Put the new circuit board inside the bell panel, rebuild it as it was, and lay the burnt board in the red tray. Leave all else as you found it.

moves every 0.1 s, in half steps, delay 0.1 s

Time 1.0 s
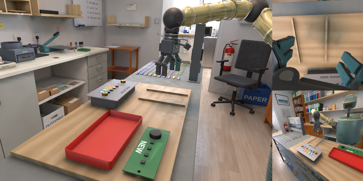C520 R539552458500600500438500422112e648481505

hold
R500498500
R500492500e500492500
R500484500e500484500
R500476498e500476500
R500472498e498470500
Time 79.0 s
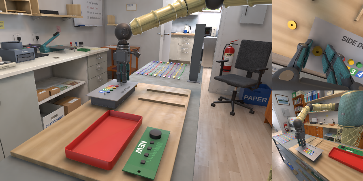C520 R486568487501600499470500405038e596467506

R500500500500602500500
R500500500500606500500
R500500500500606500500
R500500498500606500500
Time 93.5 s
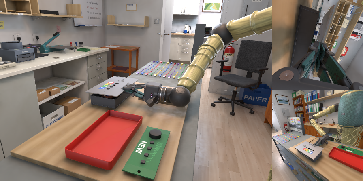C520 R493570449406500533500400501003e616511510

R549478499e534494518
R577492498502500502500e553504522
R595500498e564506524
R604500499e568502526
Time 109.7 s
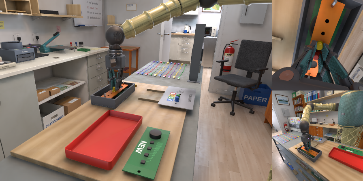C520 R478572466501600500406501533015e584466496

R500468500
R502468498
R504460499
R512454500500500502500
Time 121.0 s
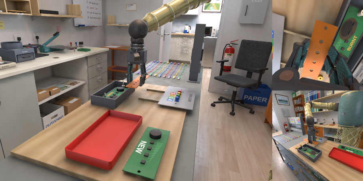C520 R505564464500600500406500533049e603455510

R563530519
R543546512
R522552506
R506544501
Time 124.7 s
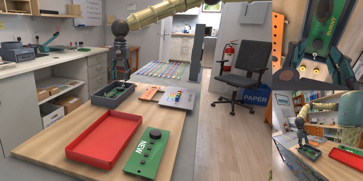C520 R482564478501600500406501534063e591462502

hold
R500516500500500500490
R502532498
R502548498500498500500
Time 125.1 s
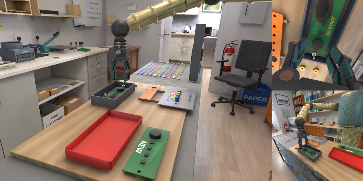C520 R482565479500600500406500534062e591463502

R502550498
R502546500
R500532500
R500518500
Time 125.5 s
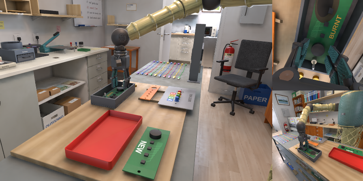C520 R483575478500600500406500533053e590468501

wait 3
R500500498500500500475
R500500500
hold
hold
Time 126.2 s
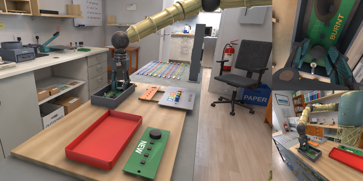C520 R483578478500600500406500533053e589470501

hold
hold
hold
hold
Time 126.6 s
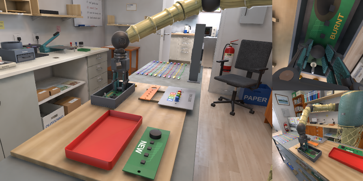C520 R483578478500600500406500533035e589470501

hold
R500500498500500500490
hold
hold
hold
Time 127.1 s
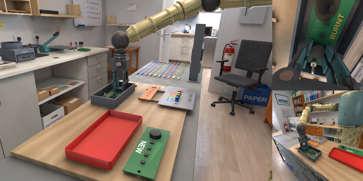C520 R483578478500600500406500533035e589470501

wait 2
R500486500
R500470500
R500460498
R500462498
R498462500
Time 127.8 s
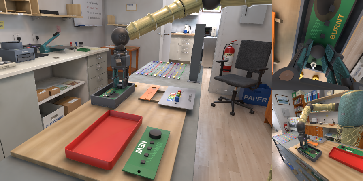C520 R483573478500600500406500533035e590467501

R500460500498500500500
R502460500
R500460498
R500462488
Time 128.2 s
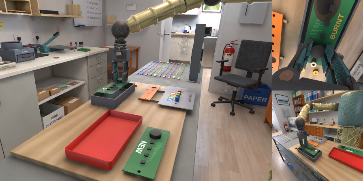C520 R483565478500600500406500533035e592462502

R501466475
R502480449
R503494422
R504502406
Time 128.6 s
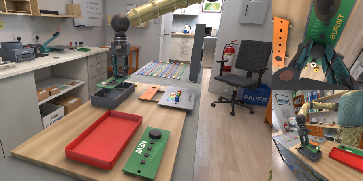C520 R483558473500600500406500533035e591458502

R505502399
R507502397
R507502397
R507502397498500500500
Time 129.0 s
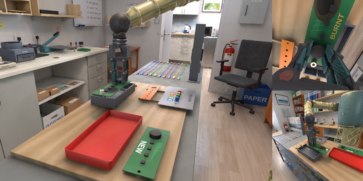C520 R484559452500600500406500533035e585456497

R505502399
R505502399
R507502399
R507502399
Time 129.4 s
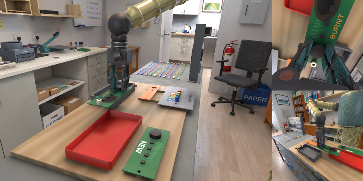C520 R485560430500600500406500533035e578454490

R505502399
R505502397
R505504399
R506518413
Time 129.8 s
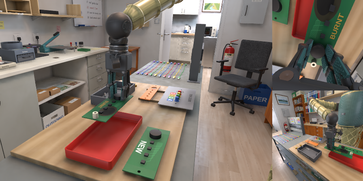C520 R487560408500600500406500533035e569454480

R505534432
R503544461
R501544485
R502526500
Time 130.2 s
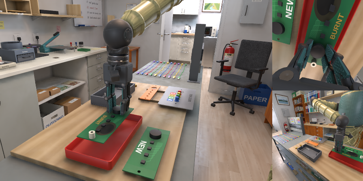C520 R487567393500600500406500533035e563458471

R500508500
hold
hold
R502510500
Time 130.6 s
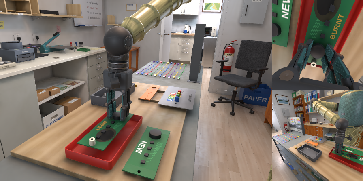C520 R487571393500600500406500533035e562460471

R502522500
R502532500
R500532500
R500526500
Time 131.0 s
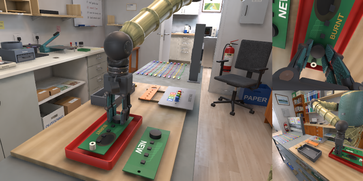C520 R488575393500600500406500533035e562463470

R500516500
R500508500
hold
hold
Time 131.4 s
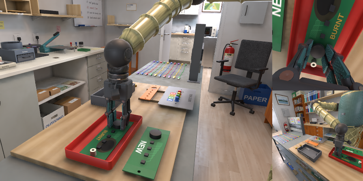C520 R488579393500600500406500533035e561465469

hold
R500498500500500500518
hold
hold
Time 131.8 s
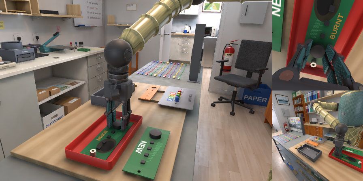C520 R488579393500600500406500533047e561465469

hold
R502492500
R502478500
R502460500
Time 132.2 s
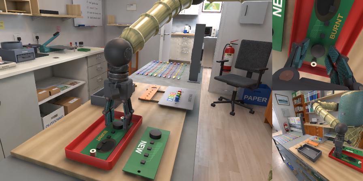C520 R488578393500600500406500533053e561465470

R506446497
R522450490e510468512
R548468477e513474516
R573486466e510478512
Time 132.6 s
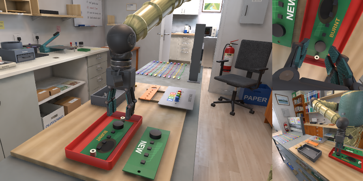C520 R491568391500600500406500533053e563459472

R584496460e508482509
R586500457
R586502457
R571502466
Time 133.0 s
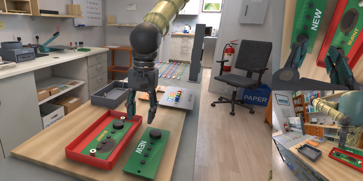C520 R509567382500600500406500533053e565454474

R552502476
R532500486
R513500493
hold
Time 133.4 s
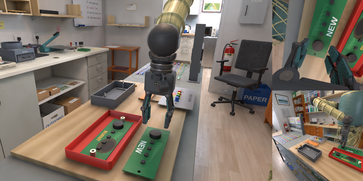C520 R519567378500600500406500533053e565452473

hold
R498514500
R498528500
R498538502
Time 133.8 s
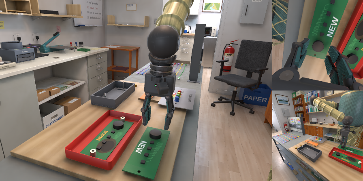C520 R519569378500600500406500533053e564453473

R498540502
R500536500
R502528500
R500514500
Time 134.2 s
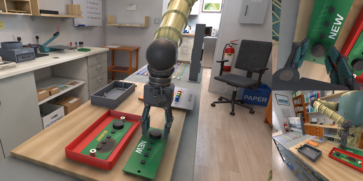C520 R519577378500600500406500533053e563458472

hold
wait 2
R500500500500500500474
hold
hold
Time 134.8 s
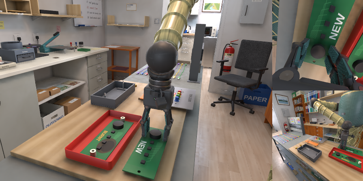C520 R519579378500600500406500533052e563459472

hold
hold
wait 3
R500480500
R500460500
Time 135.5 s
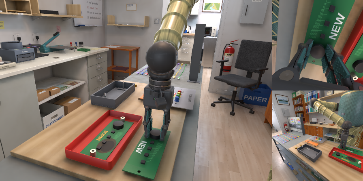C520 R519579378500600500406500533035e563460472

R498440502
R496432509
R486442533
R477464559
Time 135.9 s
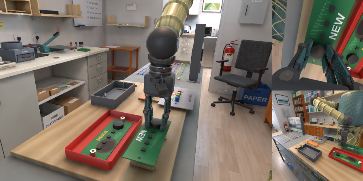C520 R518567379500600500406500533035e565452474

R468484577
R465494584e535506544
R465498584
R465500586
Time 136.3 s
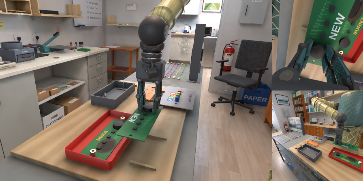C520 R512562394501600499406501533035e572449482

R465500586
R465500584
R463498584
R465498584
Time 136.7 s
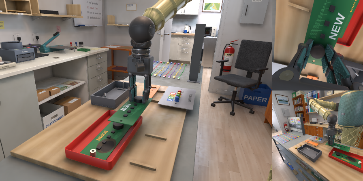C520 R504563413500600499406501533035e579451490

R465498586
R465500586
R465500584
R465500584
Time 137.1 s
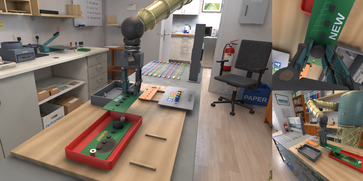C520 R497562432501600499406501533035e584452495

R464498586
R465498584
R465498584
R465498584
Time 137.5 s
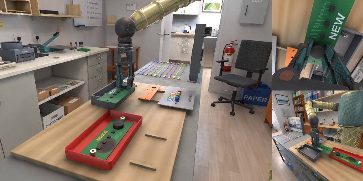C520 R489563450501600499406501533035e587455498

R467498582
R470500575
R478508555
R487516529
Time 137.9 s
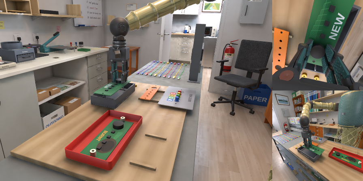C520 R482563468501600499406501533035e588459499

R496512509
R498502502
R500498500
hold
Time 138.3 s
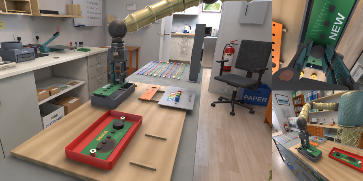C520 R480565472500600500406500533035e587461499

R502500500
R506500511
R509498525
R512498530
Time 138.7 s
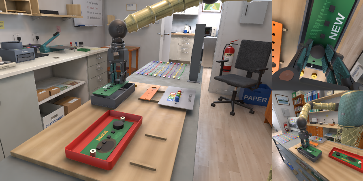C520 R481565473500600500406500533035e588461500

R512500528
R507500515
hold
hold
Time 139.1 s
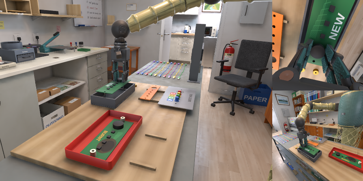C520 R483565478500600499406500533035e591461502

R500498500
hold
R500500500
hold
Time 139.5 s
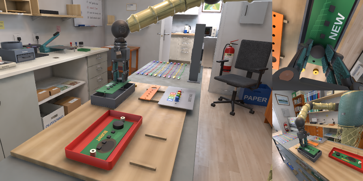C520 R483565478500600500406500533035e591461502

R500500498
R500502500
R500504500
R500506500
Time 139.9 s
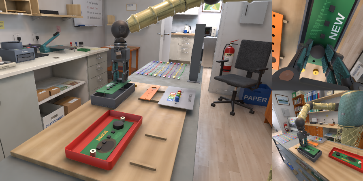C520 R483566478500600500406500533035e591461502

R500508500
R502510498
hold
R500500500
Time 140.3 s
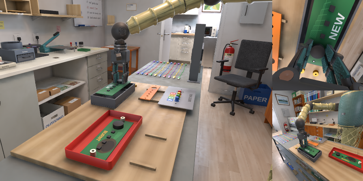C520 R483568478500600500406500533035e590463502

hold
hold
R500512498
R500526500
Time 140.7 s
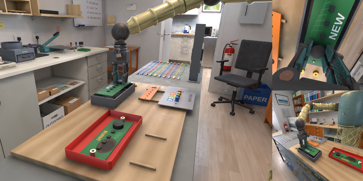C520 R483568478500600500406500533035e590463502

R500536500
R500536500
R500530498
R500520498
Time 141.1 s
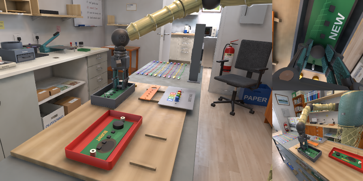C520 R483576479500600499406500533035e589467501

R502510498
hold
hold
R500500500
R500500500500500500510
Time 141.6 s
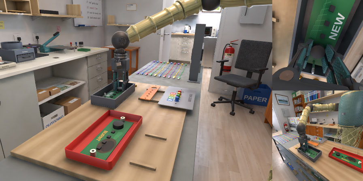C520 R483578478500600500406500533035e589468501

R500500500500500500509
hold
hold
R500496498
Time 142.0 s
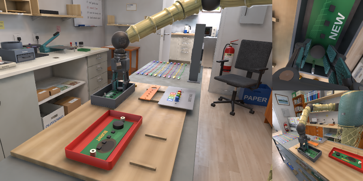C520 R483578479500600500406500533044e589469501

R500482498
R500464498
R499442496
R499432486
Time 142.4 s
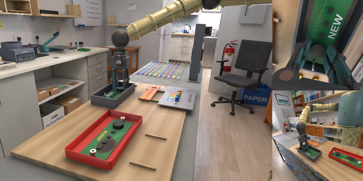C520 R483574478500600500406500533044e589466501

R498446456
R495472422
R493490400
R493496389
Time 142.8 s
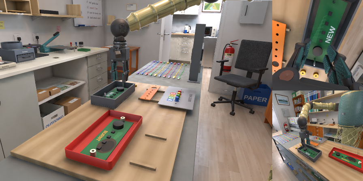C520 R482563469500600500406500533044e589459500

R493498389
R493498389
R493500387
R493500387
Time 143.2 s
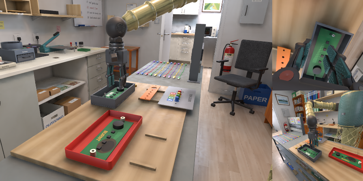C520 R481563446500600500406500533044e580457492

R495500387
R495500389
R493500389
R493500389
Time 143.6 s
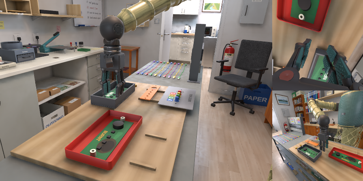C520 R479563421500600500406500533044e571456482

R493498389
R493498389
R495500389
R495500389
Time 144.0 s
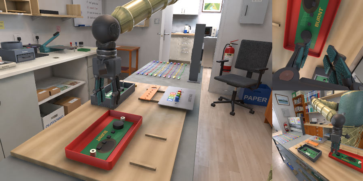C520 R478563397500600500406500533044e561456469

R493500389
R493500389
R494504393
R496510403
